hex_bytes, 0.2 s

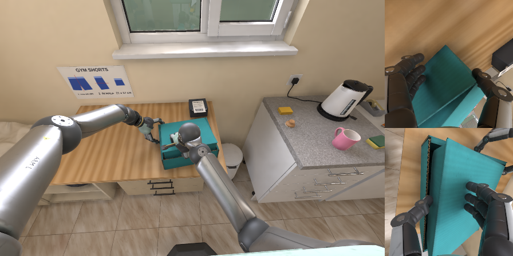R -58 630 437, -21 90 39, -41 -44 80, 58, tips 0 -38 146, 23 39 147, 0 37 147, -23 36 146. L -190 708 592, 50 83 24, 41 -47 78, 87, tips 0 53 145, 23 -52 147, 0 -52 147, -23 -52 147. Base. Camera 769, 0 75 66, 100 0 0

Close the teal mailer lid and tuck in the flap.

8047DB82A7BF7F27FDA8C800800800800800800800800800800800800800800800800800800519800800800800800800800800800800800800800800800
